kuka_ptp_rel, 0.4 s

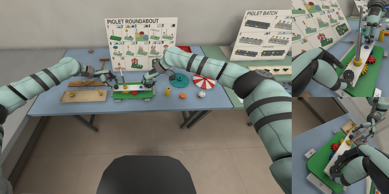R joints 82 37 -71 75 125 -65 -31, 551 -9 56, 0 0 -100, -4 100 0, 20, tips 12 22 105, 20 55 105, 5 55 105. L joints 58 64 -53 85 133 -56 8, 548 192 66, -34 -51 -79, -85 52 3, 19, tips 13 -17 104, 13 -61 105, 5 -37 62. Torso joints 192. Base. Head 1 46. Camera 171 2 518, 54 1 -84, 2 -100 0

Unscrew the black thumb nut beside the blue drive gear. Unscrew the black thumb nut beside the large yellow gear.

R: GRIP(5.2)
R: SET_thumb({thumb_x 0.0, thumb_y -1.4, thumb_z 0.3})
L: PTP_REL {A1 -1.05, A2 -2.25, A3 2.18, A4 -4.53, A5 6.19, A6 -4.95, A7 -4.60}
L: GRIP(21.0)
